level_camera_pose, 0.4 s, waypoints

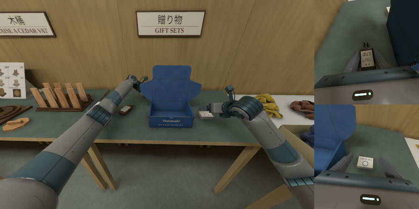R 319 368 520, -1 57 82, 100 0 1, 103. L 19 429 704, 76 65 5, 8 -1 -100, 53. Base. Head 6 33. Camera 1291, 0 55 83, 100 0 0
R580592380499557582600500501103 L505607426576565505508499400053 B500500500 E500500

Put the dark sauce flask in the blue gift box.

L496599425576565506508500400040 E499500
